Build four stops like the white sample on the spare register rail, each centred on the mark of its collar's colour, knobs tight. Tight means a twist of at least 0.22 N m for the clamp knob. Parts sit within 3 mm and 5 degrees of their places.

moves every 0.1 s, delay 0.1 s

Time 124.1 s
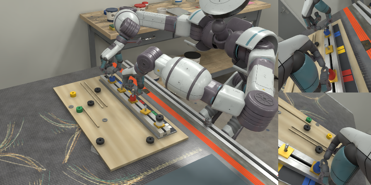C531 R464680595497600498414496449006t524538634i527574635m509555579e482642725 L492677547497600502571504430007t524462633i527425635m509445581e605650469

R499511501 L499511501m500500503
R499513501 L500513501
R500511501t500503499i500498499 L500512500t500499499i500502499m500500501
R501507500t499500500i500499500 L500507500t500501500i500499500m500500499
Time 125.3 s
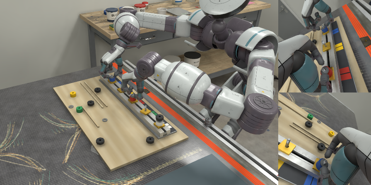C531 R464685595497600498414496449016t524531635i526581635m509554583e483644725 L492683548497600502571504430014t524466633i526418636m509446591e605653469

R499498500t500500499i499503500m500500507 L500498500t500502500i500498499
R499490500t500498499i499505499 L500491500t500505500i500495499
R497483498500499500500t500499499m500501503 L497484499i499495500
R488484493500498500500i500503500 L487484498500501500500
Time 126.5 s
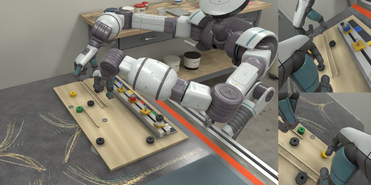C531 R430682577499600499426498433022t524529633i525588635m509555593e475643707 L455677541498600504559504419022t524471633i525412635m509446593e573650486

R460523480499494501500e493511476 L448512490499506501500e456499538
R473526487499496501500e496512485 L451518491499505501500e457501540
R485523493 L457522493499504501500e462501539
R494514498 L471524496498503501500
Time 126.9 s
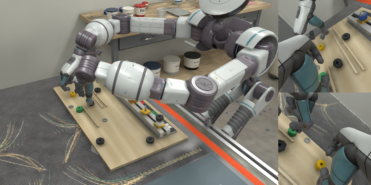C531 R418690571499600499430498429022t524529633i525588635m509555593e474647700 L437683538499600505553505415022t524471633i525412635m509446593e559650499

R499504499 L484521497498502501500
L494513498
hold
hold
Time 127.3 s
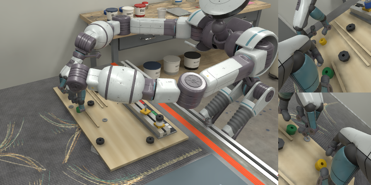C531 R417692571498600498430497429022t524529633i525588635m509555593e473648700 L430690537498600504551504414022t524471633i525412635m509446593e551652508

R500501500500499500500
hold
R500500500500500500500
R500501500 L500502500
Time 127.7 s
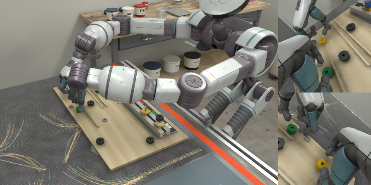C531 R417693571498600498431497428022t524529633i525588635m509555593e473648700 L430690537498600503551504414022t524471633i525412635m509446593e552652508

R500508500 L500508500
R500515500t500502500i500498500 L500515500t500498500i500502500
R500517500t500505500i500495500 L499517500t500495500i501505500
R500513500 L499513500i501505500
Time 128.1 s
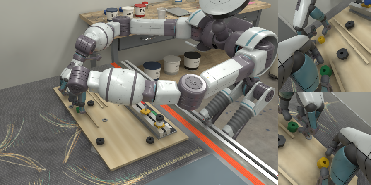C531 R417696571498600498430497428020t524530633i525587635m509555593e474650700 L431694537498600503551503414020t524470633i525414635m509446593e552654508

R500507500i500495500 L500506501i501505500
Ri500495500 Li501505500
Rt500501500i500495500 Lt500499500i500505500
Rt500502500i500495500 Li500501500
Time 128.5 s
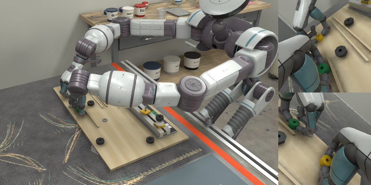C531 R417699571498600498430497428013t524534633i526580635m509555593e474652700 L430696537498600503551504414013t524466633i526420636m509446593e552656508

Rt501500500i500499499 Lt500500499i500501499
Rt501502499i501498498m500500497 Lt500498499i500503498m500500497
Rt501503499i501497498m500499496 Lt500497499i500504498m500501496
Rm500499496 Lt500495499i501505499m500500496
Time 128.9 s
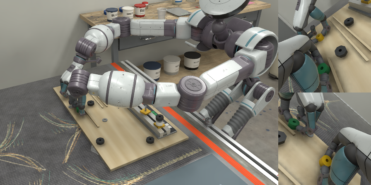C531 R417699571498600498430497428012t524534633i526579635m509555591e474652700 L430696537498600503551504414012t524466633i526421635m509446591e552656508

Rt500504499i501495499m500500496 Lm500500496
Rm500500496 Li501505499m500500496
R501497500m500500496 L500498500m500500496
R502486500i500495498m500500496 L502488499m500500496
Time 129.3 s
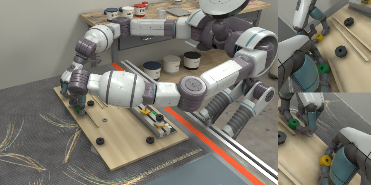C531 R417699571498600498430497428011t524535633i527578635m509554585e474651700 L430696537498600503551504414011t524465633i526422636m509446585e552656508

R507474500e500488502 L506477499
R521465501t500504498m500500496e501483505 L518468497500498500500m500500496e517486479
R535463501e502483508 L531468494500497500500e530487466
R546468500e502486509 L542472491500496500500e539493459
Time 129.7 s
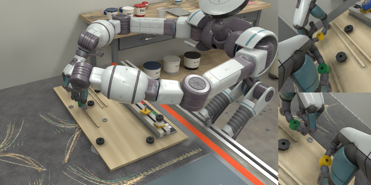C531 R423688571498600498430497428011t524535633i526578635m509554581e474647701 L435687536498600502552503415011t524465633i526422636m509446581e555652504

R552476500m500502498e502489508 L547478490501495500500m500498499e543499459
R555484500501500499500e502491507 L550484490501495499500e546501461
R556488501e502493505 L551487490501495499500e548500464
R557492501e501494503 L552491491501495499500e547501468
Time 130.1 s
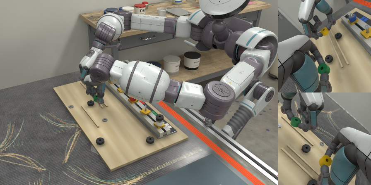C531 R444679571498600498430497428011t524535633i526579635m509556578e475643705 L455678533497600502558503419012t524465633i526422636m509444579e572650487

R557494501e500495501 L552492490501495499500e548501471
R557499501e499496498 L552495490501495499500e549501474
R553502500e499497495 L552496490501495499500e550500476
R542505500 L553498490501496499500e550500479
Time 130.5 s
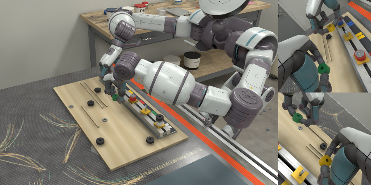C531 R468677572498600498430497428011t524535633i526579635m509556578e475641707 L476675529497600501564503423012t524465633i526422636m509444579e593650474

R529507500 L552499490501496499500e552500481
R515505500501500499500 L550501490501495499500
L547504491501495499500
L537506493501497498500
